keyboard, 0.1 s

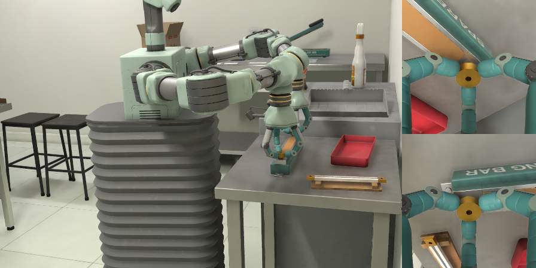R 204 434 1332, 0 100 0, 83 0 56, 24, tips 0 -20 133, 18 10 133, -17 10 133. L 284 435 1560, 0 100 0, -83 0 56, 23, tips 0 19 133, 18 -10 133, -17 -10 133. Base. Camera 483, -1 26 97, 100 5 0

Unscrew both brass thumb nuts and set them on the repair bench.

R> q5 x18 thumb 0 6 -5 index -7 -5 -8 middle 8 -4 -8 L> q5 x17 thumb 0 -5 -4 index -6 4 -6 middle 6 4 -7
